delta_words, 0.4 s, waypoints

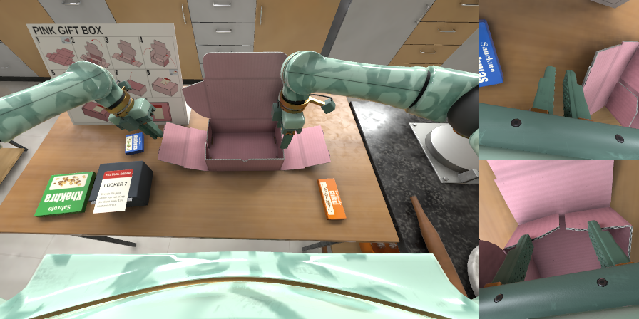R 130 455 348, 0 100 0, 3 0 -100, 68. L -265 480 369, 34 94 0, 94 -34 2, 12. Base. Head 0 60. Camera 1337, 0 87 50, 100 0 0

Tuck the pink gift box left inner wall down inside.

R down 9 near 1 tipnear 1 open 1 L right 34 up 31 away 2 tipright 7 open 24 B500500500 E499500
